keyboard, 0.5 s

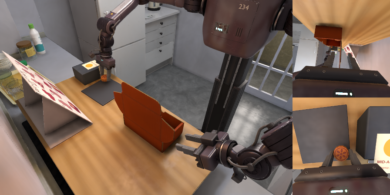R -241 591 904, -13 98 -15, -76 0 65, 47. L 117 478 359, -65 47 60, -68 0 -73, 42. Camera 711, 0 64 77, 100 1 0

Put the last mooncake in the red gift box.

R> d60 r53 s74 e1 x1
